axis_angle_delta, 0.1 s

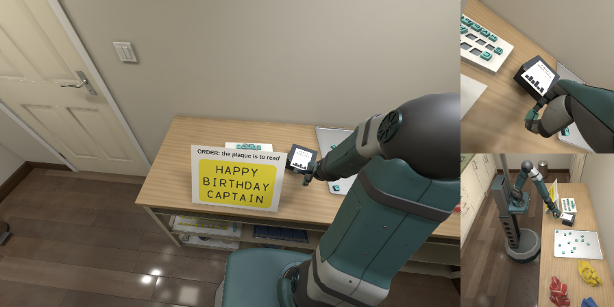R 461 -90 69, -10 5 -99, 95 -29 -11, 10, tips 15 29 124, 15 63 125, 6 44 68. Base. Camera 15 181 747, 63 7 -77, 12 -99 0

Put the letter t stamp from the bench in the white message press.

position: 4.1 3.2 4.7; rotation: 0.21 0.26 0.94 4.2; gripper: 0.0; thumb: 0.1 0.9 -0.2; index: 0.1 -0.9 -0.3; middle: 0.0 0.0 -0.3
base: 0.0 0.0 0.0
